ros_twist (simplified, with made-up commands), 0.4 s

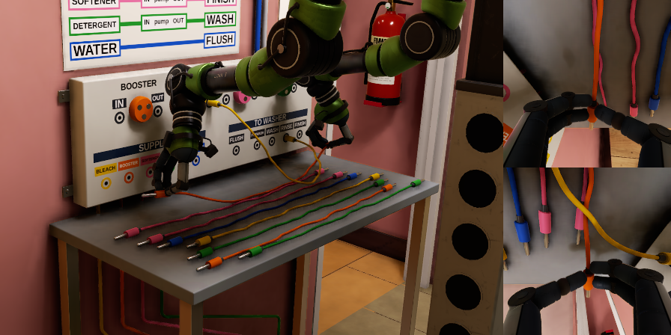R 477 -313 62, 21 -28 -94, 94 31 12, 4, tips 0 -9 126, 12 12 130, -12 13 132. L 487 260 61, 22 26 -94, -93 36 -11, 3, tips 0 18 125, 12 -2 131, -12 -4 132. Base. Camera -532 1157 530, 63 -72 -29, -75 -66 4

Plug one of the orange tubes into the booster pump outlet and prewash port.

right_twist: {linear: {x: -0.010, y: 0.058, z: 0.105}, angular: {x: 0.00, y: 0.03, z: 0.59}}
right_gripper: {position: 0.000}
right_thumb: {thumb_x: 0.000, thumb_y: 0.000, thumb_z: 0.000}
right_index: {index_x: 0.000, index_y: 0.000, index_z: 0.000}
right_middle: {middle_x: 0.000, middle_y: 0.000, middle_z: 0.000}
left_twist: {linear: {x: -0.014, y: -0.009, z: 0.121}, angular: {x: -0.02, y: 0.02, z: -0.57}}
left_gripper: {position: 0.000}
left_thumb: {thumb_x: 0.000, thumb_y: 0.000, thumb_z: 0.000}
left_index: {index_x: 0.000, index_y: 0.000, index_z: 0.000}
left_middle: {middle_x: 0.000, middle_y: 0.000, middle_z: 0.000}
cmd_vel: {linear: {x: 0.000, y: 0.000}, angular: {z: 0.000}}
